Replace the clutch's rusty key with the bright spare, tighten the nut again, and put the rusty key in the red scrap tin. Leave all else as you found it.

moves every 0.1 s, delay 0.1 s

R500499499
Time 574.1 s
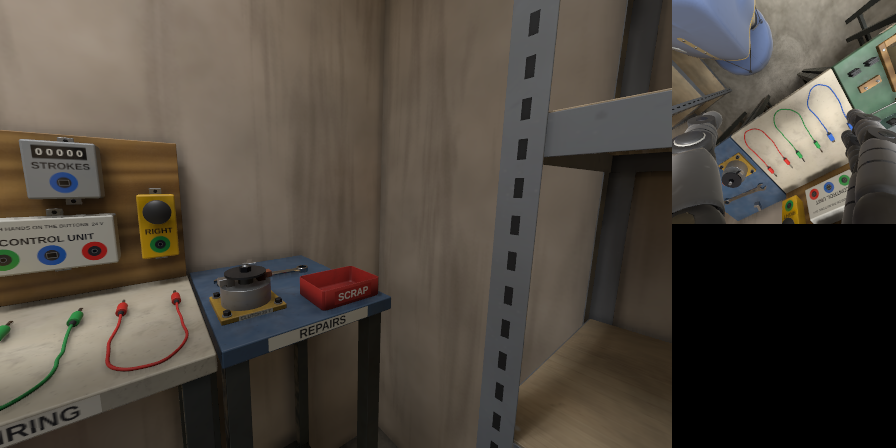C508 R408487289500600500400500506152t500408677i515590678m485590678e518439267 E504508

R500498499
R500496499e500497501
R500493499e500493500
R500489499e499489499
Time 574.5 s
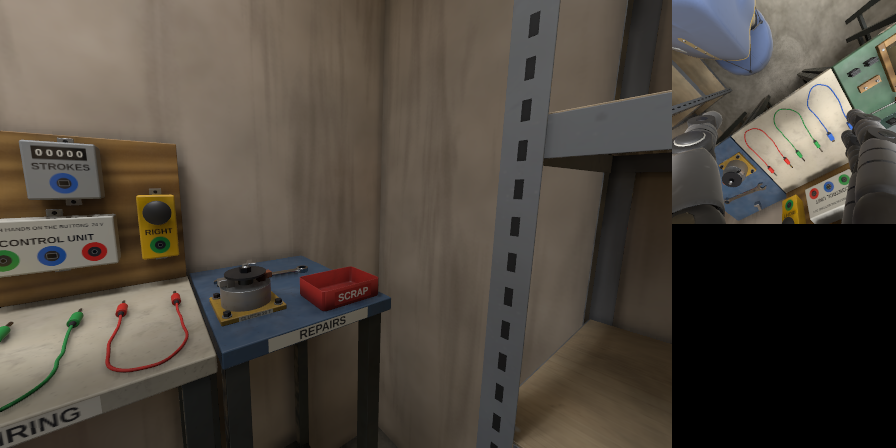C508 R407487289500600500400500506152t500408677i515590678m485590678e518439267 E504508

R500486499e500486500
R500482499e500483500
R500479499e500481501
R500477499e501480503
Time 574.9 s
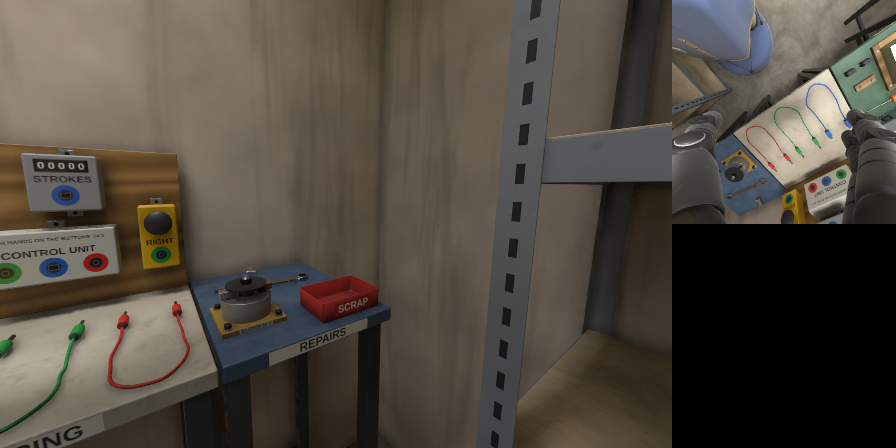C508 R407487289500600500400500506152t500408677i515590678m485590678e518439267 E504508

R501474499e502480506
R500474498e502480505
R500476498e501480503
R500479498e500480501
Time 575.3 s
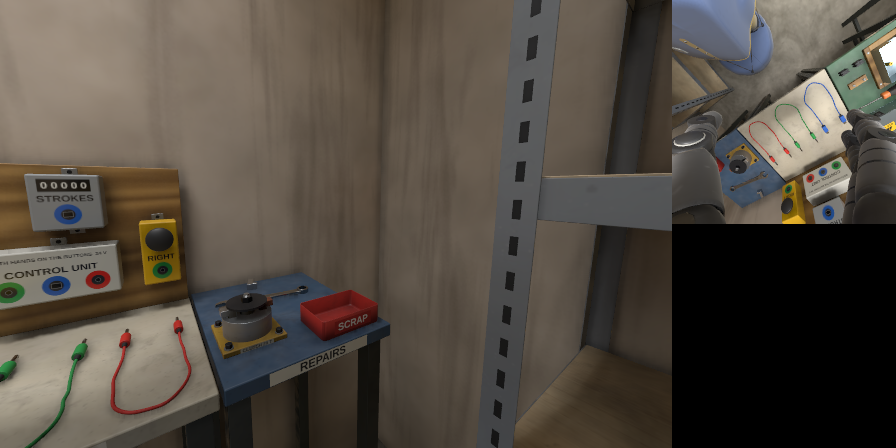C508 R407485289500600500400500506152t500408677i515590678m485590678e519439269 E504508

R500479499e500479500
R500479499e500479500
R500480499e499479500
R500479499e499479500
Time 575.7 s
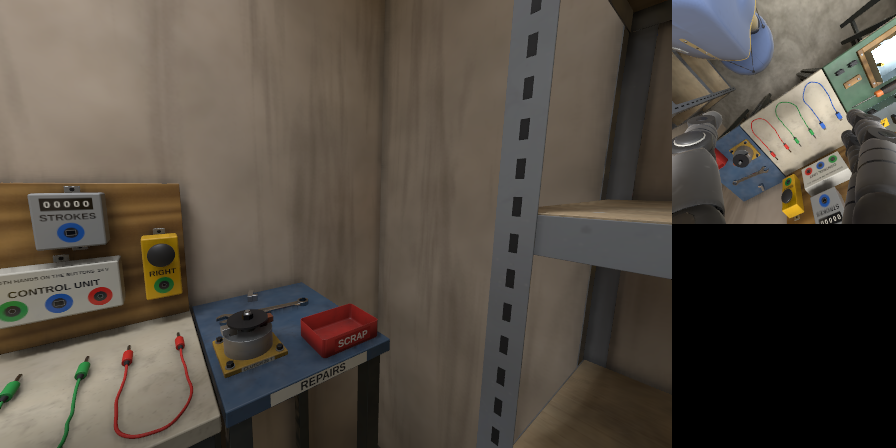C508 R407486289500600500400500506152t500408677i515590678m485590678e519439268 E504508

R500477499e500479501
R500478499e500479501
R501478499e500479501
R500479498e500479500
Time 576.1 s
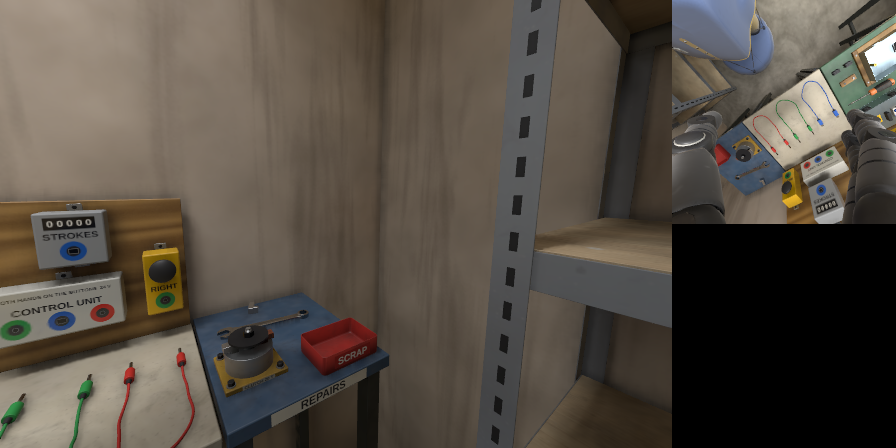C508 R407486289500600500400500506152t500408677i515590678m485590678e519440269 E504508

R500479498e500479500
R500478499e500480502
R500477499e500480502
R500478499e500480501
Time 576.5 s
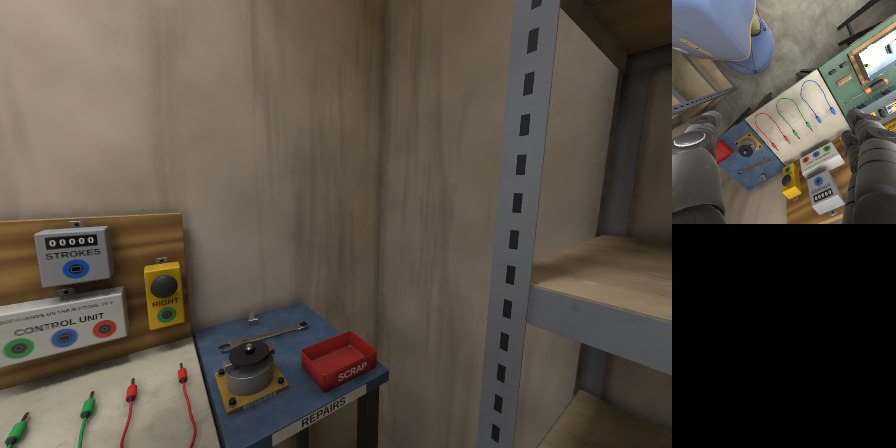C508 R408485289500600500400500506152t500408677i515590678m485590678e519439269 E504508

R500479498e500480500
R500479498e500480501
R500479499e500480501
R500479499e500480501
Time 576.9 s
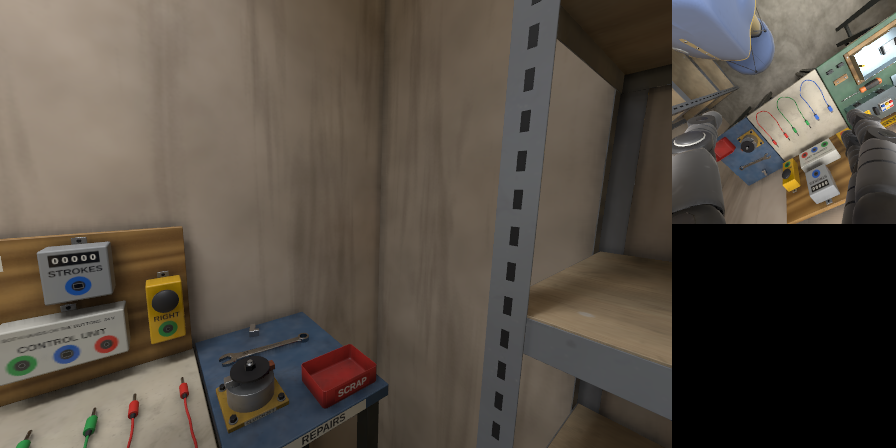C508 R407485289500600500400500506152t500408677i515590678m485590678e519439269 E504508

R500480499e500480501
R500480499e499480501
R500478499e500479501
R500478498e500479500
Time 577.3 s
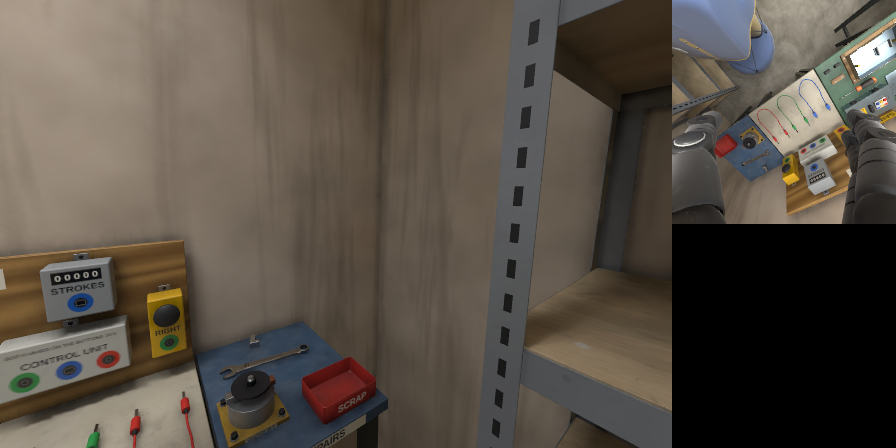C508 R407486289500600500400500506152t500408677i515590678m485590678e519439268 E504508

R501478498e501479502
R501479498e500479501
R500478499e500479500
R500478499e500480501
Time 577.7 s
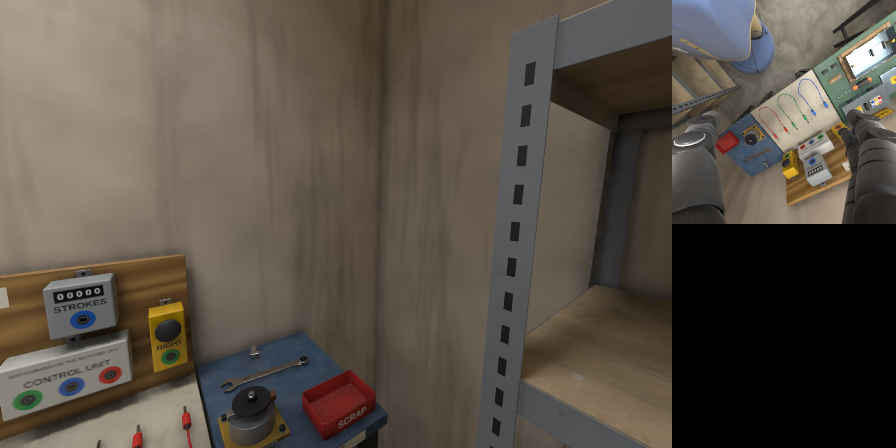C508 R408486289500600500400500506152t500408677i515590678m485590678e519439268 E504508

R500478499e500480502
R500478499e500479502
R500478498e500479501
R500479498e499479500
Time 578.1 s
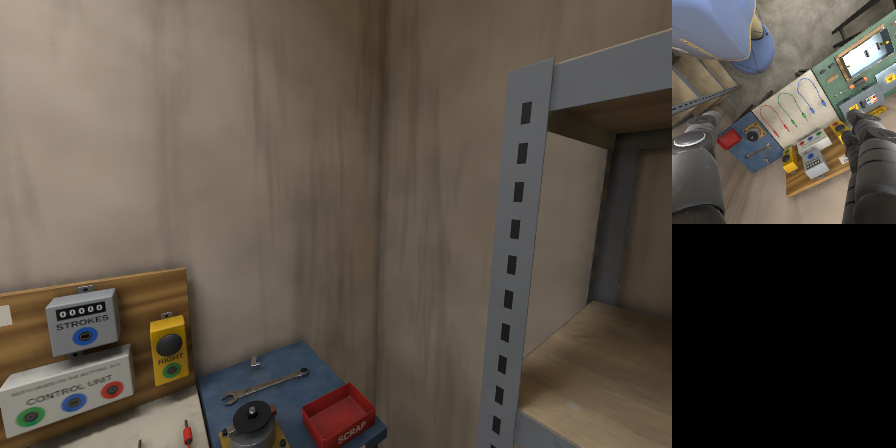C508 R408486289500600500400500506152t500408677i515590678m485590678e519439268 E504508

R500479498e499479500
R500477499e500479501
R500477499e501479502
R500478499e500479501
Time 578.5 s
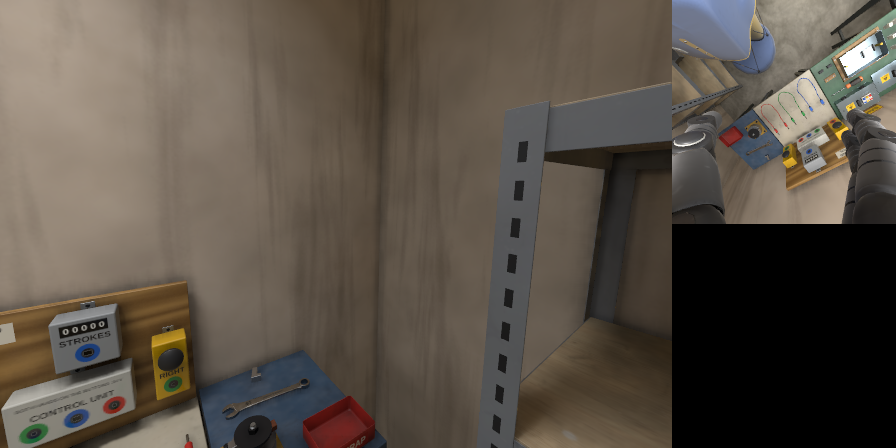C508 R407486289500600500400500506152t500408677i515590678m485590678e519439268 E504508

R500480498e499479499
R500483498e498479496
R500487498e497481495
R500490498e498487498
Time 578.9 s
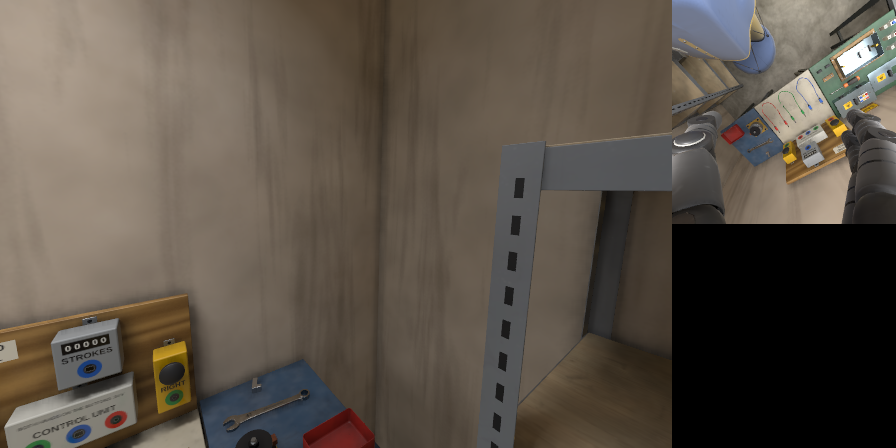C508 R407487289500600500400500506152t500408677i515590678m485590678e518439266 E504508

R500493499e500494501
Re501499503
hold
hold
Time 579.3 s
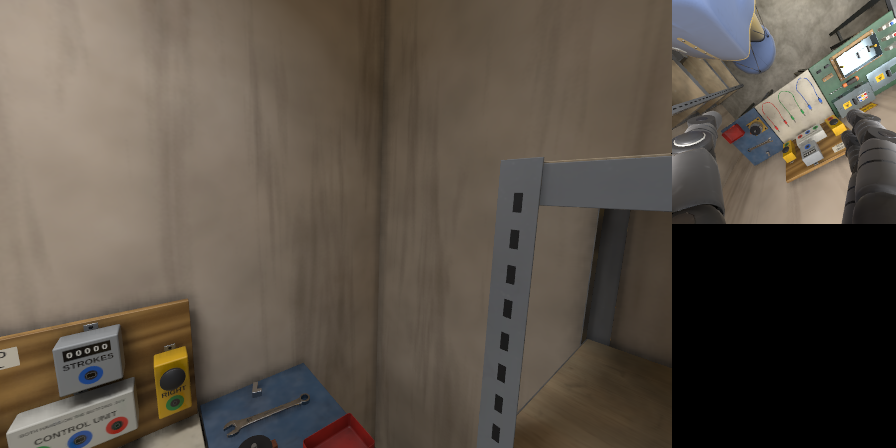C508 R407488289500600500400500506152t500408677i515590678m485590678e518439266 E504508

hold
hold
B498504500
B495510499
B491518498
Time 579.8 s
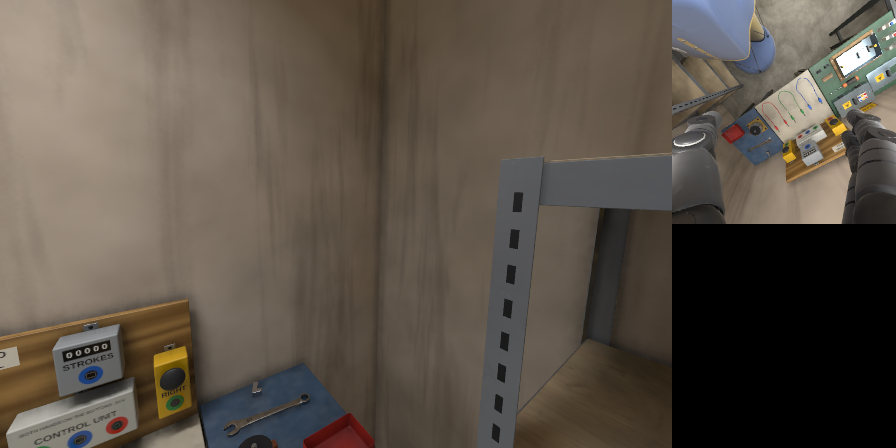C508 R407487289499600500400499506152t500408677i515590678m485590678e517439266 E504508

B487525498
B484532497
B481539496
B477545496
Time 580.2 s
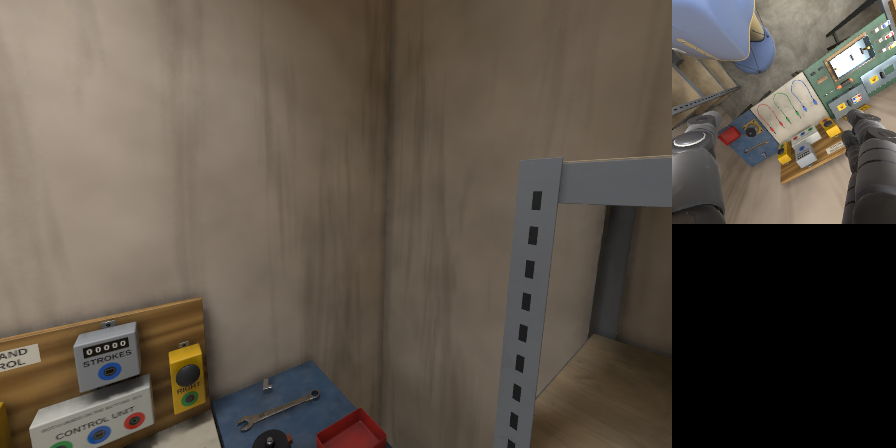C508 R407487288500600500400500506152t500408677i515590678m485590678e515439265 E504508

B474550496
R499499498 B472554495
B471558494
B469561494
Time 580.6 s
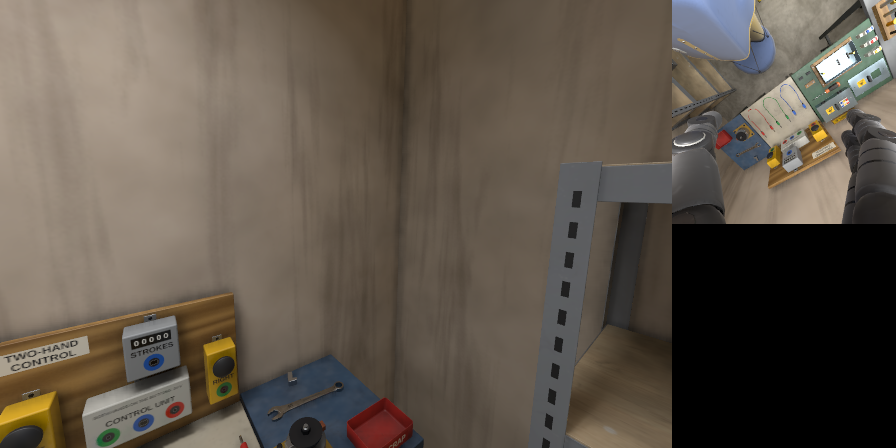C508 R407487288499600500400499506152t500408677i515590678m485590678e518439266 E504508

B468564494
B468565494
B468565494
B467564494
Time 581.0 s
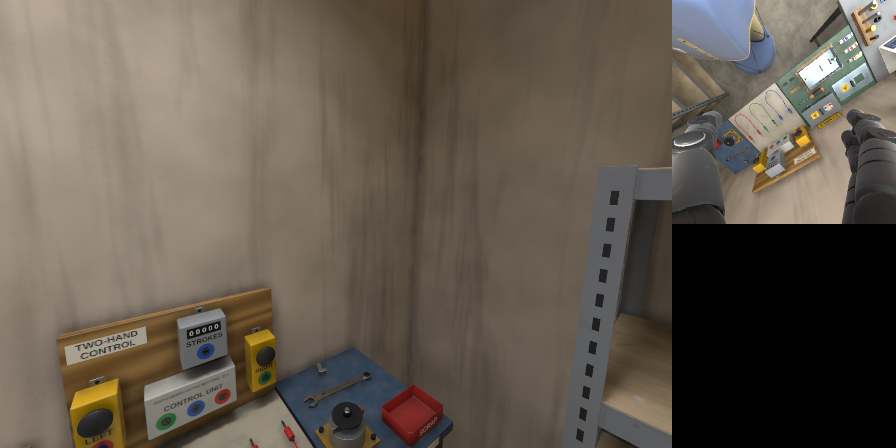C508 R408487289500600500400500506152t500408677i515590678m485590678e515439265 E504508

B468562495
B470560495
B472557495
B473553495
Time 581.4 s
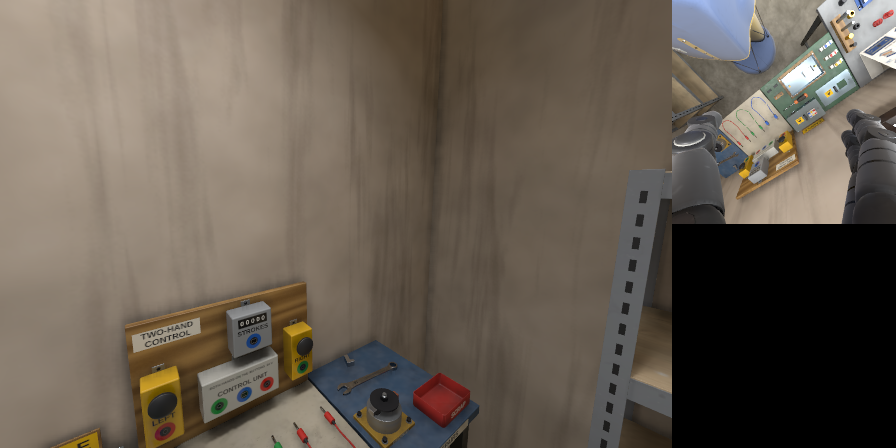C508 R408487289500600500400500506152t500408677i515590678m485590678e516439266 E504508

B475548495
B478542496
B482536497
B485530498
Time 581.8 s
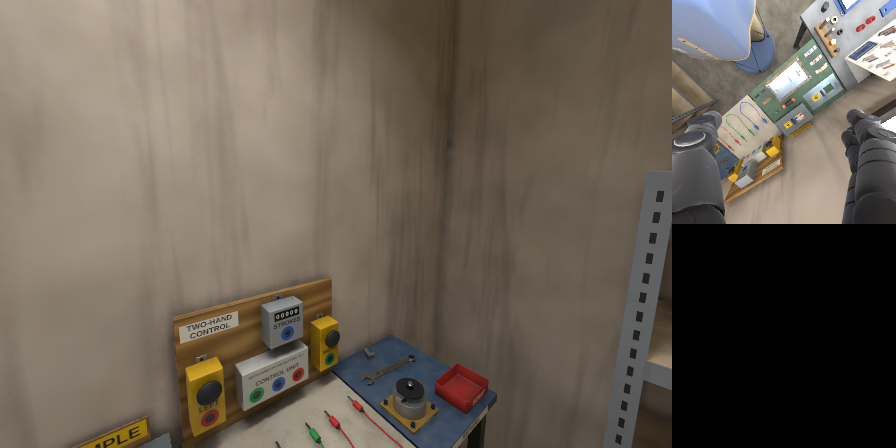C508 R408487289500600500400500506152t500408677i515590678m485590678e518439266 E504508

B489523498
B493515498
B496507499
hold
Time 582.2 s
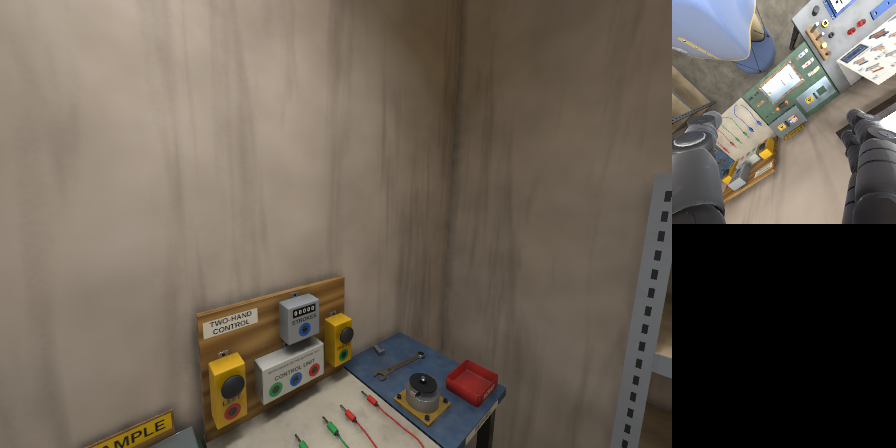C508 R408488289500600500400500506152t500408677i515590678m485590678e520439267 E504508

hold
hold
hold
hold
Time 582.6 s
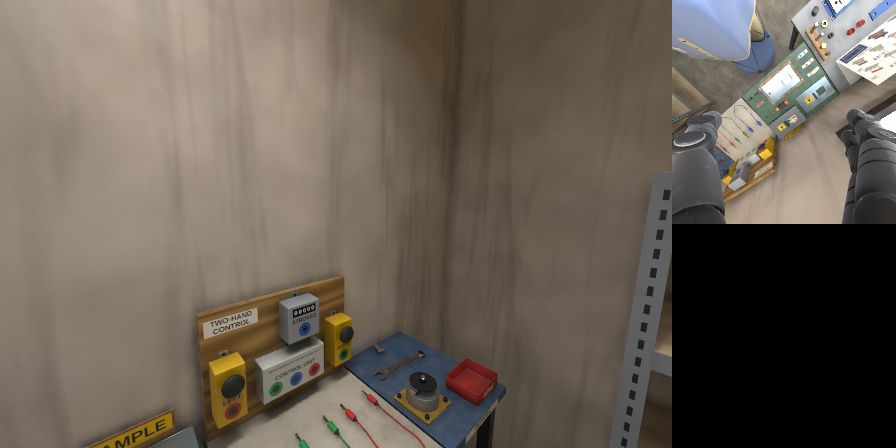C508 R408487289500600500400500506152t500408677i515590678m485590678e518439267 E504508

hold
hold
hold
E497504
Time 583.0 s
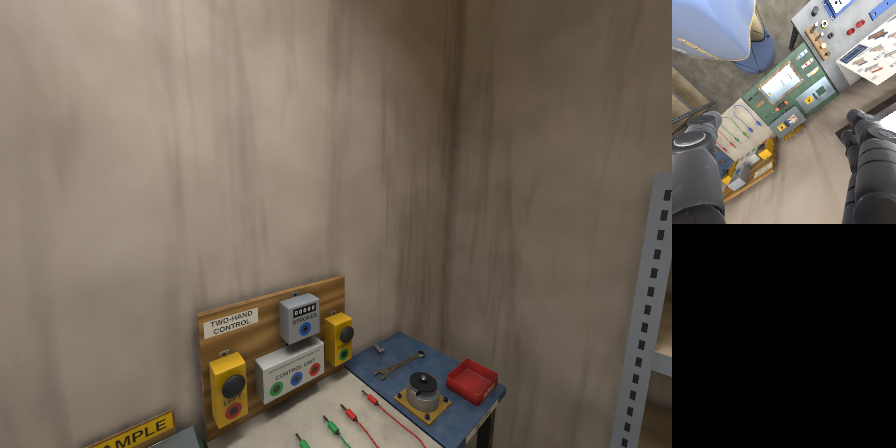C508 R408487289500600500400500506152t500408677i515590678m485590678e518439267 E504508

E482524
E460553
E440579
E435586
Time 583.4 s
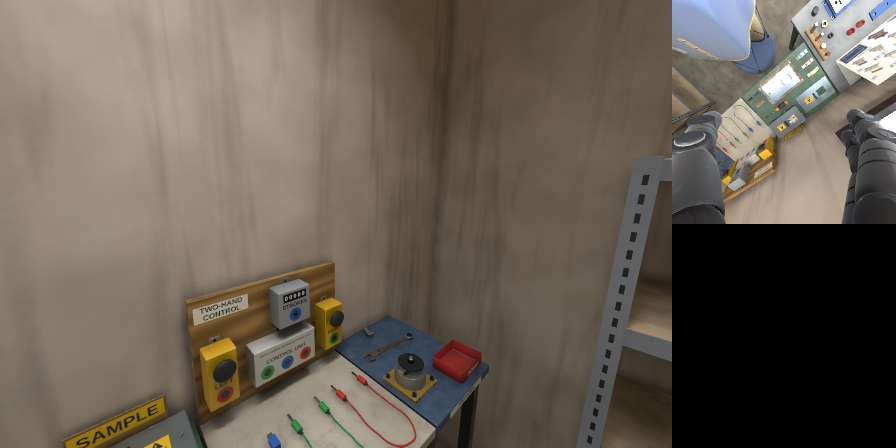C515 R402485280500600500400500496152t500408677i515590678m485590678e515436268 E499515

E448569
hold
hold
hold
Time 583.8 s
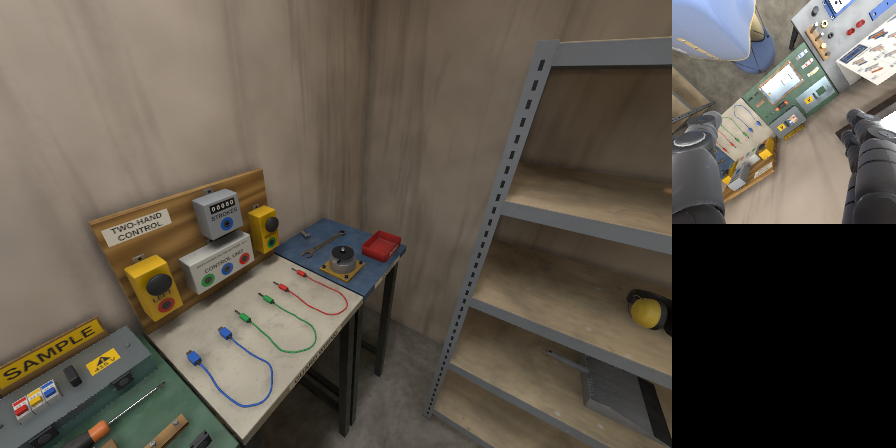C531 R394478259500600500403500476152t500408677i515590678m485590678e506430270 E487531

hold
hold
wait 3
R501499499500501500500
R501499501499503500500
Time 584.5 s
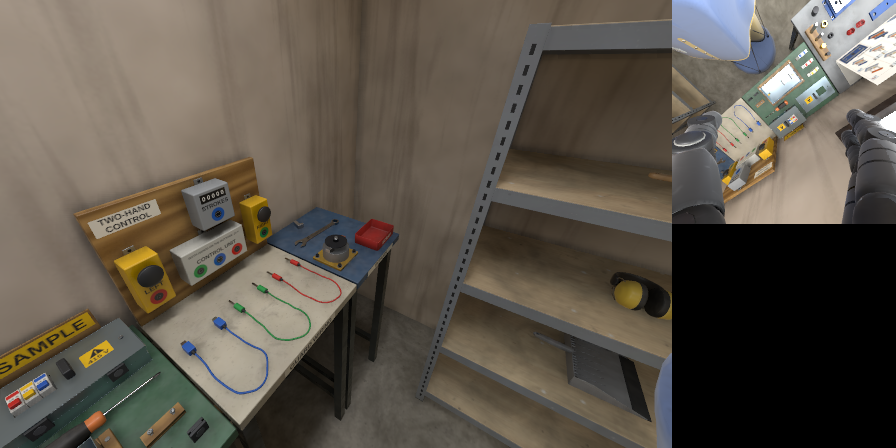C531 R394478258500600500403500476152t500408677i515590678m485590678e506429270 E487531

R502499504497506500500
R503499506496508500500
R503498508495510499500e507500513
R503498510495512499500e509500515
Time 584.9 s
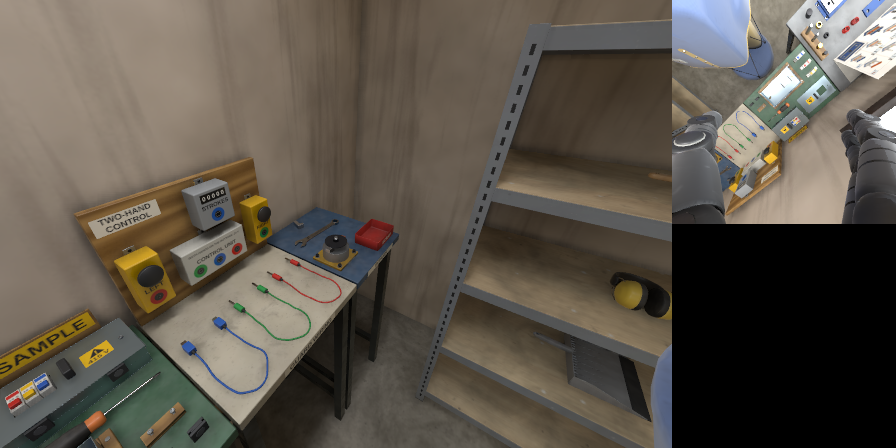C531 R394478261500600494401500487152t500408677i515590678m485590678e508429275 E487531

R504498512494514499500e511500517
R504499515493516499500e512501519
R503499518491518499500e514501522
R503500521490521499500
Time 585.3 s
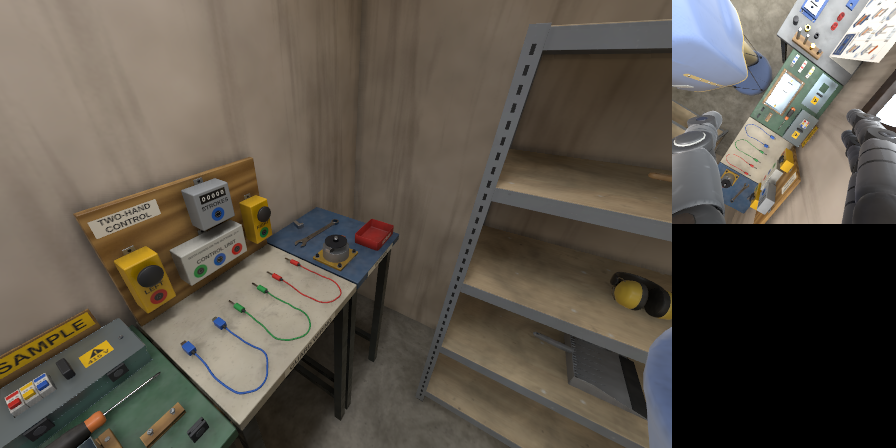C531 R395478267500599483401502510152t500408677i515590678m485590678e513430283 E487531

R503501525490523498500
R503502528490525497500e518504528
R502505531489526496500e521504529
R502506535489527496500e523506531
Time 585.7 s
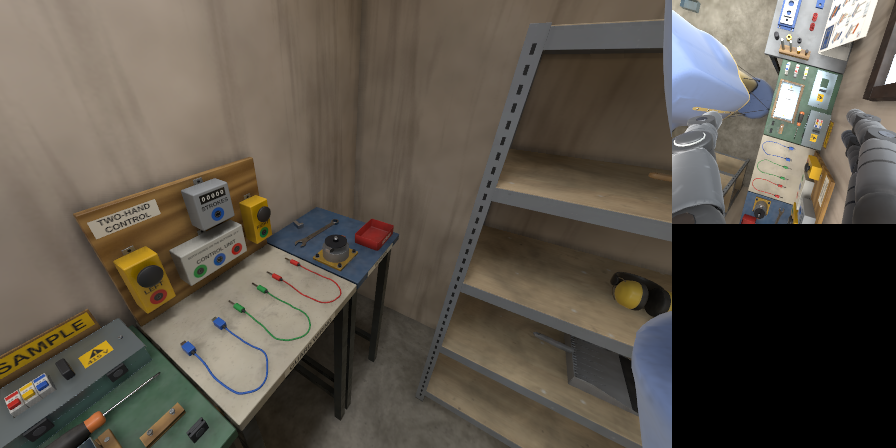C531 R396479279496595469411511544152t500408677i515590678m485590678e520431295 E487531

R502508539488529496500e523507532
R503512543488531495500e524509533
R504516547488532494500e526510534
R505520550488532493500e526513535
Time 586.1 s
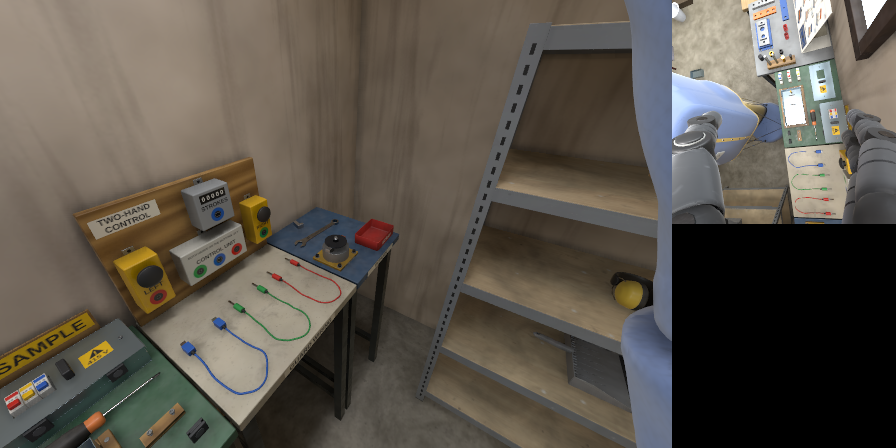C531 R397484297487588455440529574152t500408677i515590678m485590678e530435310 E487531

R506524554488533492500e527514536
R508529557488534491500
R512535559488534490500
R516540560488534488500e529520535
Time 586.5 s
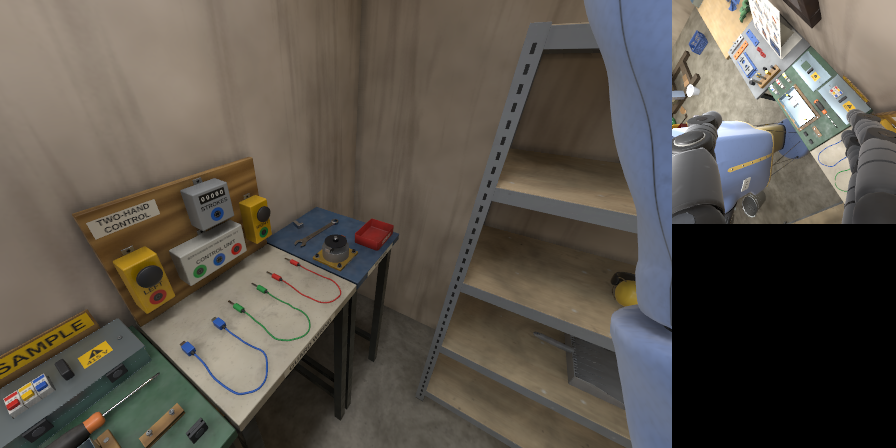C531 R400497322475581448486550585152t500408677i515590678m485590678e542442325 E487531

R519545560488534487500e530523535
R524551559489534486500e529524533
R528555558490534485500e529524530
R533558555490533484500e529524528
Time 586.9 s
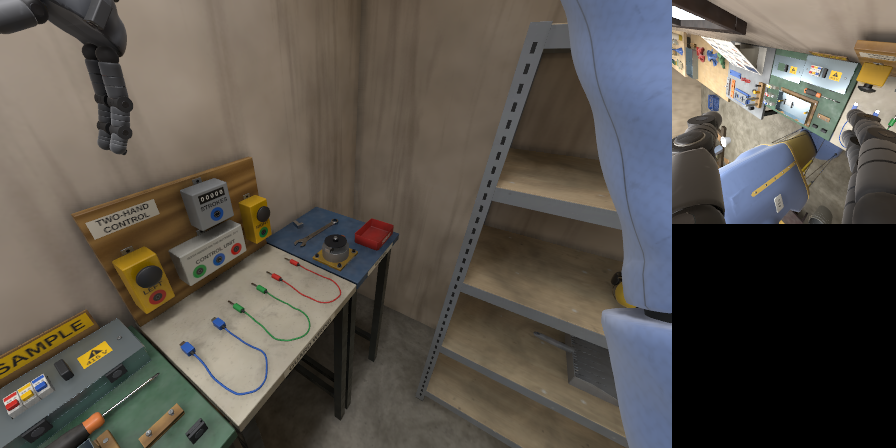C532 R408515345466578447532562572152t500408677i515590678m485590678e551450336 E487531

R538560552491532483500e528524524
R543560548492532482500e528522520
R548558544494531482500e529519515
R553553540496531482500e529514510
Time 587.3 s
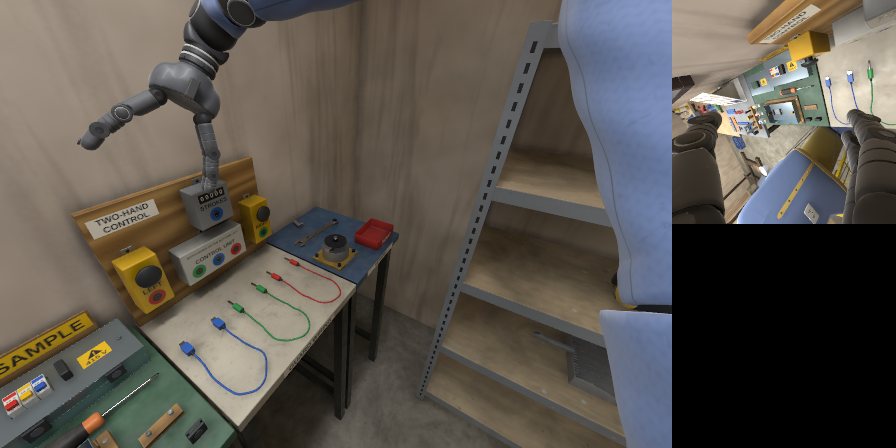C532 R427544370461580454577555532152t500408677i515590678m485590678e568463349 E487531

R557548537498530481500e528510505
R559541534500530482500e527506501
R561535531502529482500e526503497
R564528528503527482500e525500494
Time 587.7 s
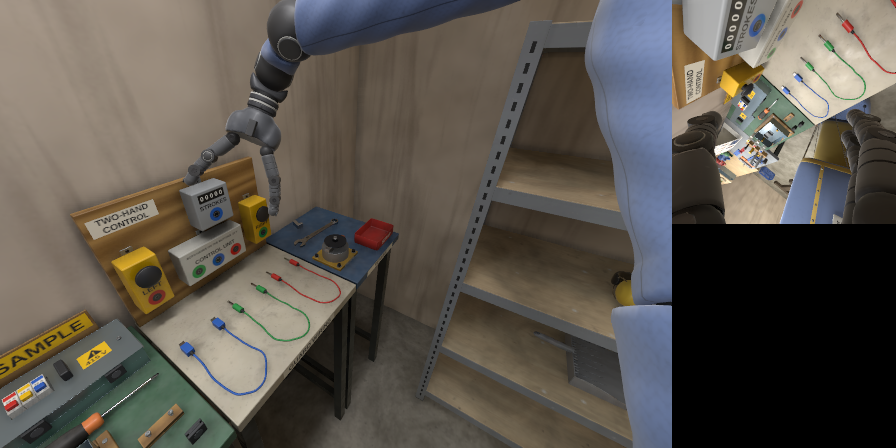C532 R453564386465588468594534491152t500408677i515590678m485590678e582468351 E487531

R565522525504526483500e524498491
R564517522505525484500e523496490
R563512518506523485500e520495489
R560509515506520485500e518495490
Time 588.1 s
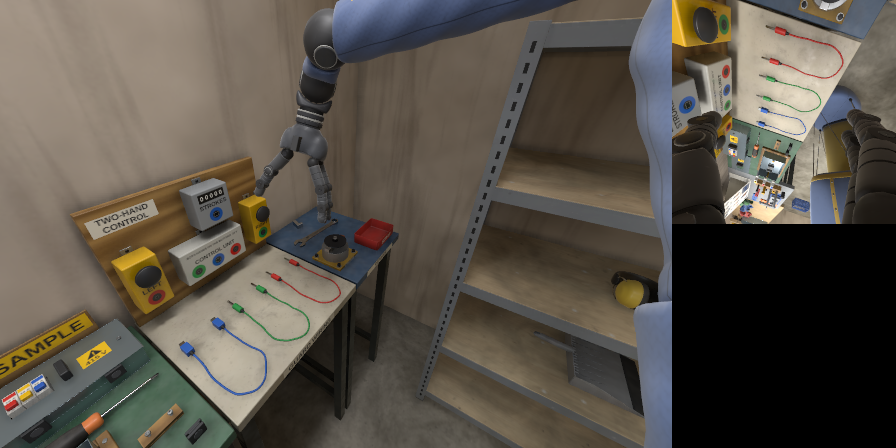C532 R481573397476596484589515457152t500408677i515590678m485590678e594468347 E487531

R556507511505518486500e515497491
R550505509505516488500e514497491
R545503506505514489500e512498492
R540500504504512490500
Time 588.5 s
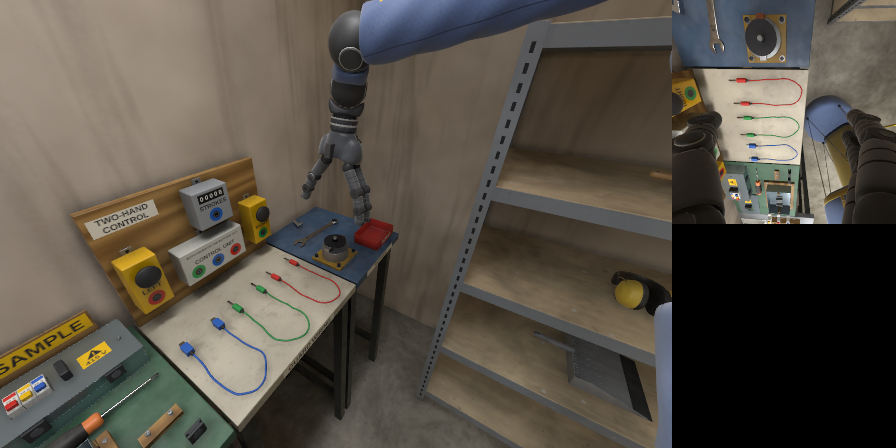C532 R504577402490599495577505437152t500408677i515590678m485590678e602467343 E487531

R533499502503510492500
R526499501503508494500
R519499501503506495500
R512498500502503496500e502501501
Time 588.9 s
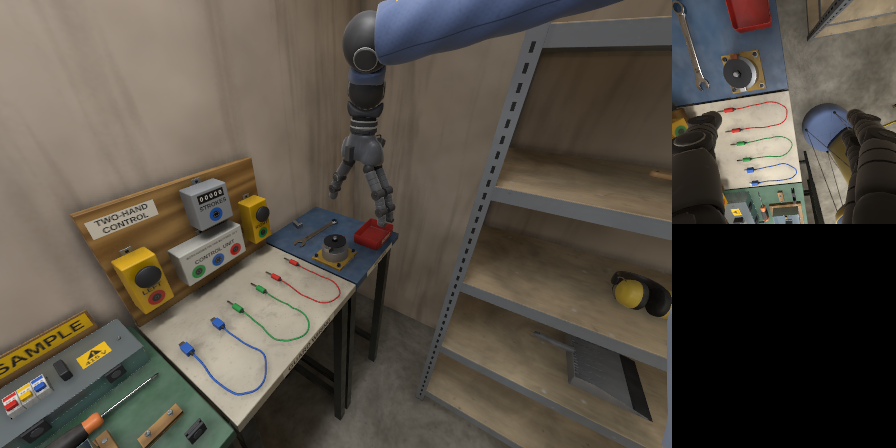C532 R516578404498600499569501427152t500408677i515590678m485590678e606466341 E487531

R505498499
hold
hold
hold
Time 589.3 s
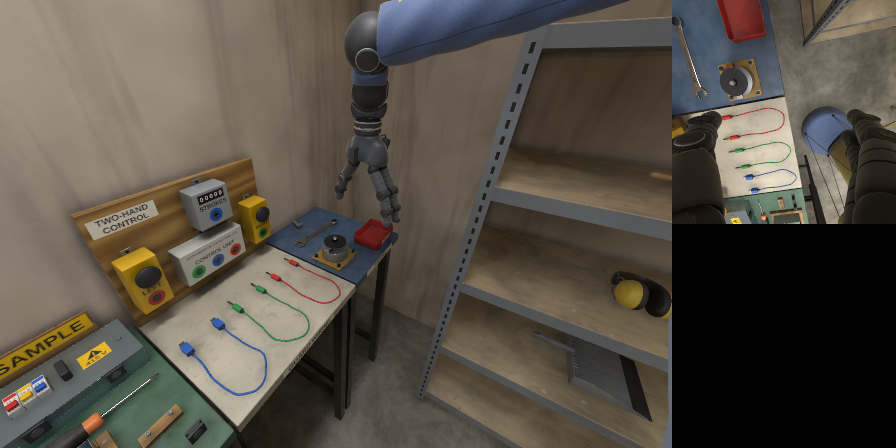C532 R518578404500600500568500427152t500408677i515590678m485590678e606467341 E487531

hold
R499498498
R498497497500501500500
hold
hold
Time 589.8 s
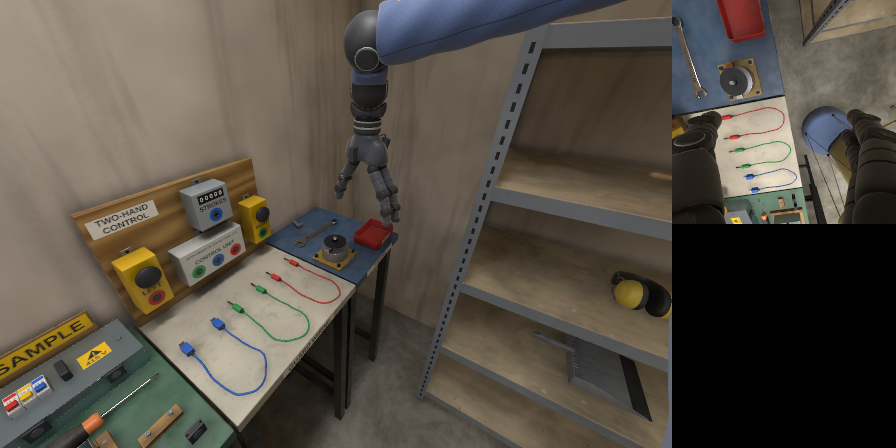C532 R518578403500600500567500426152t500408677i515590678m485590678e606466341 E487531

hold
hold
hold
R499498498
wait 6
R499500500500503500500t500508500i500492500m500492500
R498501501500507500500t500512500i500488500m500488500
R497503502500513500500t500511500i500489500m500489500
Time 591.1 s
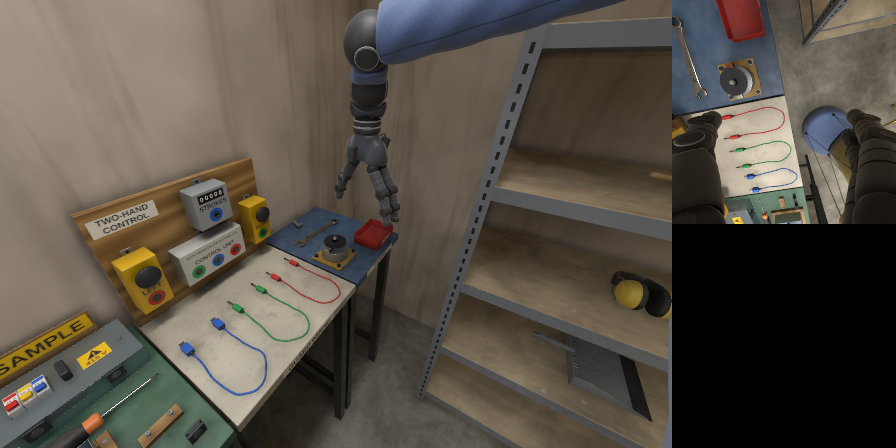C532 R518578403500600500565500424150t500413677i515586679m485586679e606467341 E487531

R496504503501519500500t500509499i500490499m500490499
R495506505501525500500t500507500i500496500m500496500
R494508507500530500500t500506500i500496500m500496500e495511512
R493510509500535500500t500500501i500498500m500498500e493512513
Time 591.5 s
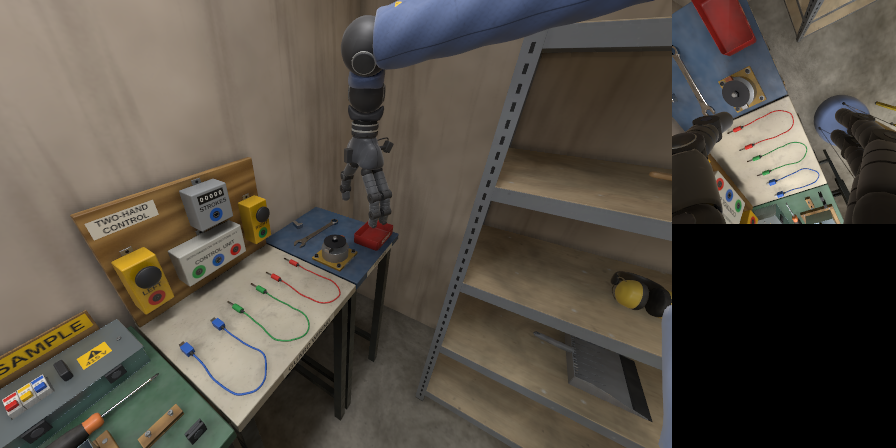C532 R516580406500600500539500408127t500425677i515574678m485574678e605471345 E487531

R492511509500539499500t500508502i500488501m500488501
R493511509501540500500t500501500i500497500m500497500
R493511509501540500500
R493511509501540500500t500511500i500492500m500492500e495516515
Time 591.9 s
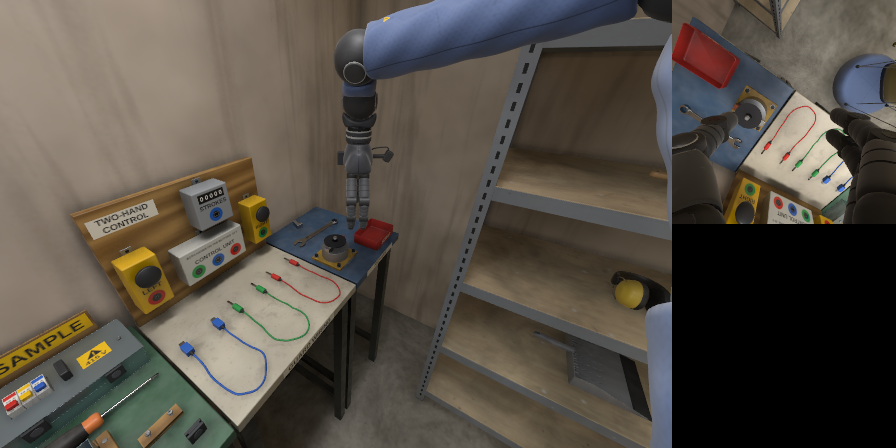C532 R514585410500600500483500401116t500429678i515568679m485568679e603477351 E487531

R492511509500541500500t500500499i500502500m500502500e493515514
R492511509500541500500t500504500i500497500m500497500e494516514
R493512509501540500500t500494498i500506499m500506499e495518514
R493511509501540500500t500496499e495518514
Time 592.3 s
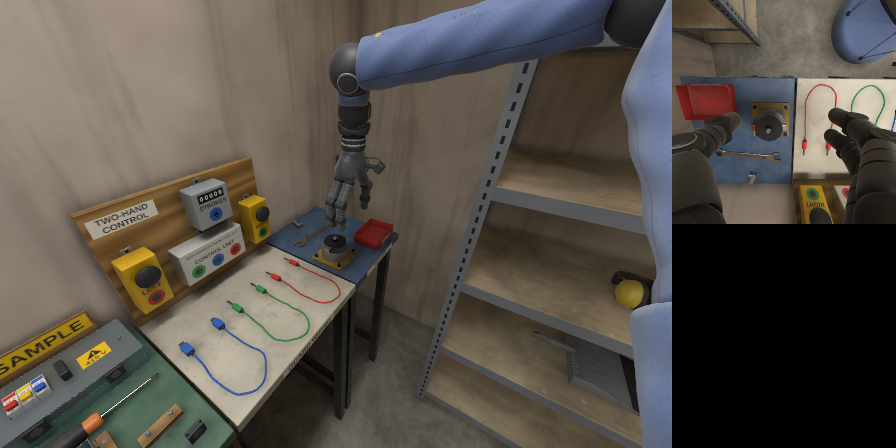C532 R511591415500600500430500429112t500432677i515567679m485567679e600483356 E487531

R493511509501541500500e494518514
R492511509501541500500e489507509
R493511509500540500500e487503507
R492511508500540500500e491509509
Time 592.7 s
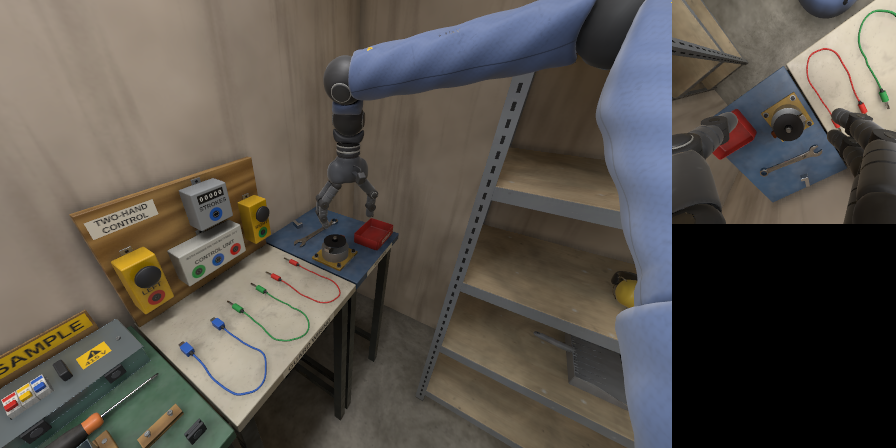C532 R508596419500600500402500481119t500428676i515570678m485570678e596486360 E487531

R493512509501541500500e494517512
R493512510501541500500e495520513
R493512510501540500500e494520513
R492514511501539500500e490515512
